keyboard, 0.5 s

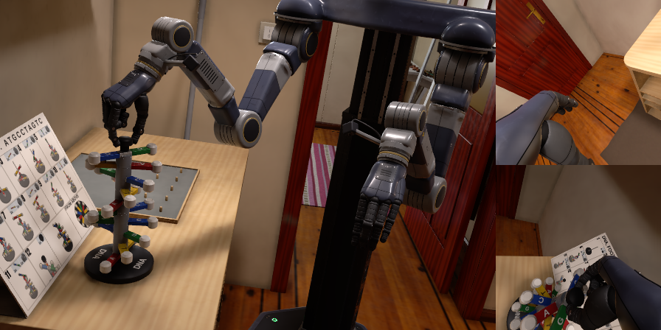R -205 368 1040, 0 100 0, -70 0 -71, 14, tips 16 26 124, 16 67 125, 6 44 71, -10 40 64, -21 39 58. L 292 466 952, 0 100 0, 41 0 91, 96, tips 15 12 123, 21 -106 124, 4 -106 125, -13 -107 122, -28 -104 102. Base. Camera 1417, 4 35 93, 99 -12 0

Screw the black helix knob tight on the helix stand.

R> d1 f3 e12 x14 thumb -1 -8 4 index -1 8 3 middle 0 0 -5 ring 0 0 -3 little 0 1 -4
